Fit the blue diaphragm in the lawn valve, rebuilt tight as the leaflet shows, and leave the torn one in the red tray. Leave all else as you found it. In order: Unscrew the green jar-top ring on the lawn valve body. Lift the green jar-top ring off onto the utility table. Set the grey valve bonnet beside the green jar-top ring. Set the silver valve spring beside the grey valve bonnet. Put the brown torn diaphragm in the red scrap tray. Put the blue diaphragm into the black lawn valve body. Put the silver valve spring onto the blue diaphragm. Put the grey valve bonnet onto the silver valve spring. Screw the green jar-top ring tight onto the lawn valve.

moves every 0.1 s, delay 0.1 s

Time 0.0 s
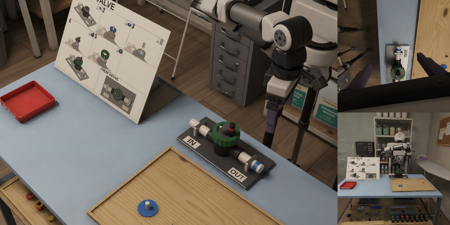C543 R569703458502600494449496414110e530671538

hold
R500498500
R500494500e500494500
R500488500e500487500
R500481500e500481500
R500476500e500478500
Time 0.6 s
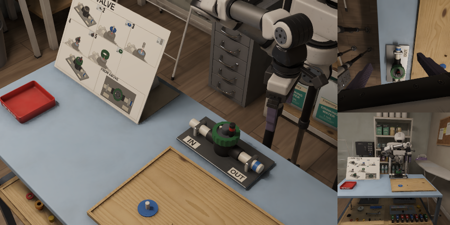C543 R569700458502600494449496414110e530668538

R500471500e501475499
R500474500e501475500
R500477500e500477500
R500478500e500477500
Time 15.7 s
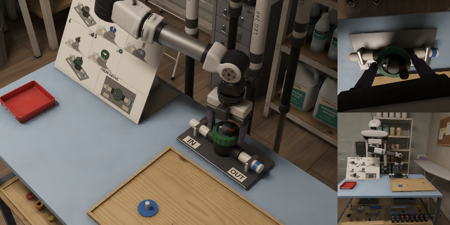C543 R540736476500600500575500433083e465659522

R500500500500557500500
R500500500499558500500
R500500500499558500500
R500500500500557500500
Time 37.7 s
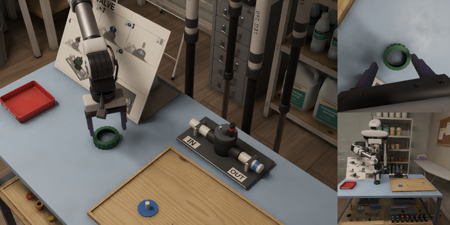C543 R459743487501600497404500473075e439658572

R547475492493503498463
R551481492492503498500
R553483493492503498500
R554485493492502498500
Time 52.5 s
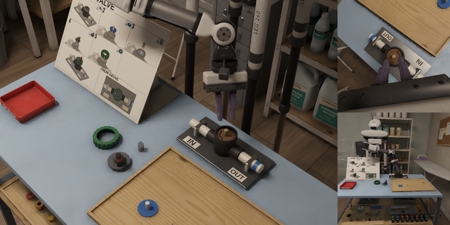C543 R540725479506589454401500488023e455650536

R501523488
R501520490
R500512494
hold
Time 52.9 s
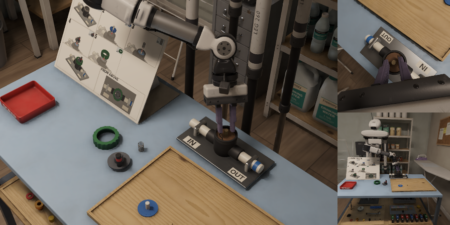C543 R540734475506589455401501488023e456656532

hold
R501500500500500500477
hold
hold
hold
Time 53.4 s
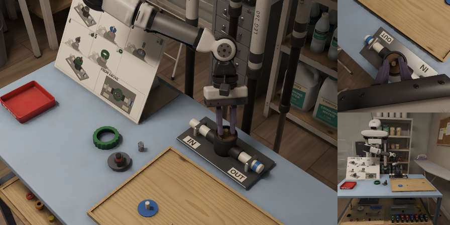C543 R541734474506589454401500488023e457657532

hold
hold
hold
hold
R498482500500502500500
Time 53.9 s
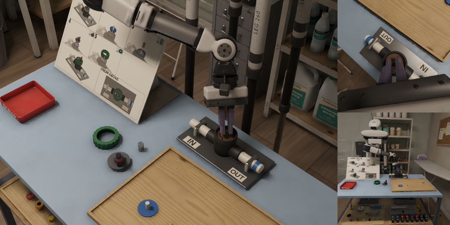C543 R541734474506589454401500489010e457657532

R495464501500505500500
R484452503500509500500
R472454506500512500500e491469529
R457465509500514500500
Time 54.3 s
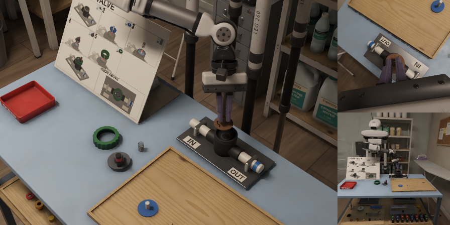C543 R536720475502589454400501497010e456650535

R447478512500515500500
R440492514500515500500
R439500515500514501500
R440507516500514501500
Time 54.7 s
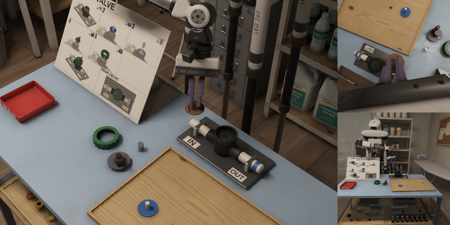C543 R515713480493589454401501517010e448643554

R440509515500514500500
R440509516500515500500
R440509516501515500500
R440509518501515501500
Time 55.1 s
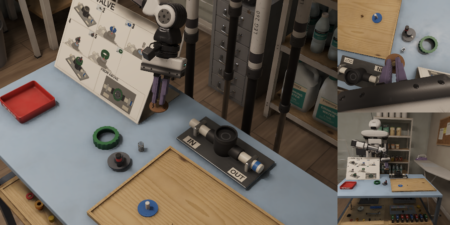C543 R491716486484589457407501536010e441645574

R440509518500514501500
R441509520500514500500
R442509521500515500500e502503537
R442509523500515500500e505501533
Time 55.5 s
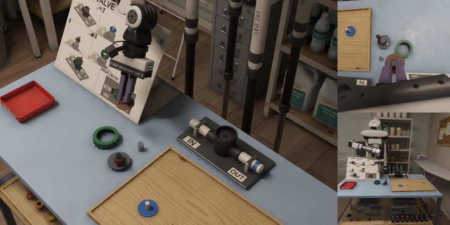C543 R467720493476589461416501554010e440648591

R443508523500515501500
R443509525500515501500
R444509526500515500500
R445509528500515500500
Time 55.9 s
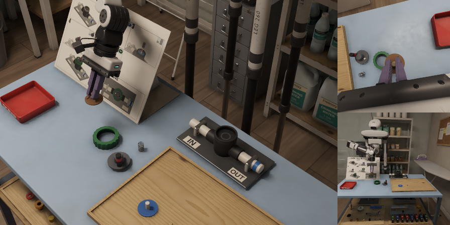C543 R444723502468589467429500571010e441649604

R446509528500516500500
R446509529500516501500
R446509529500515501500
R446509529500515500500
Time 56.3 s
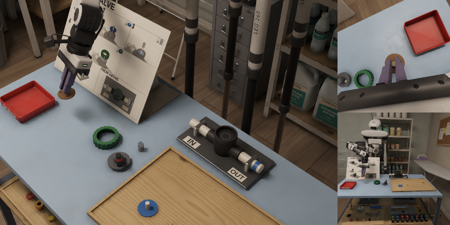C543 R421727513461589475446500584010e443652614

R446510529500515500500
R446512529500515500500e501507506
R448515528500515501500
R456520523500514501500
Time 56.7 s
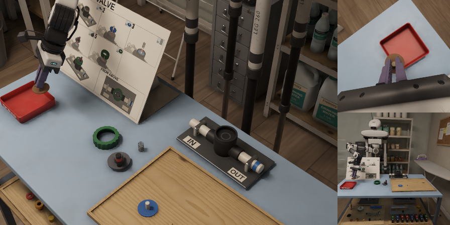C543 R400732524458589483465501594010e444656618

R467522516500511501500
R482516508500507500500
R494506503
hold
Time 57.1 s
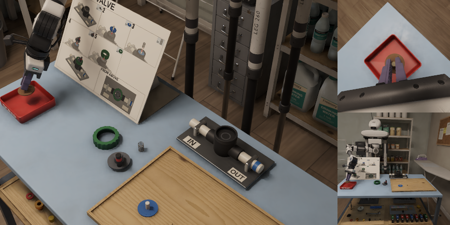C543 R388739530456589489478501597010e443661617

hold
hold
Re500491497
Re500477490
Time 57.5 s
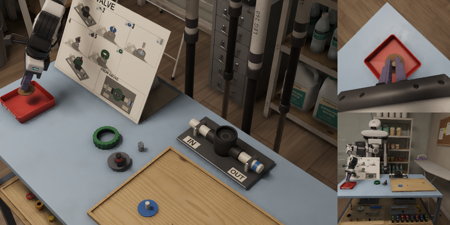C543 R388739530455589489478501597010e443661617

Re501466485
Re503463484
Re504463481
R500499500e504466479
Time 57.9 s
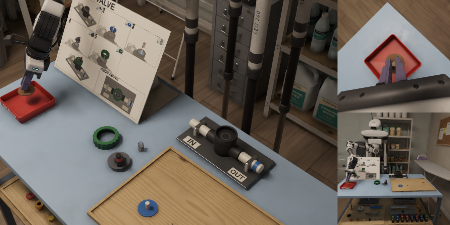C543 R388739530455589489478500597010e443650612

Re504472481
hold
hold
R499500500
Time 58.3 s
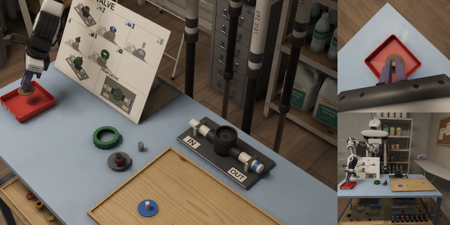C543 R388739530456589489478500597010e445639606

hold
hold
R501514499e495517504
R502527498e490537508
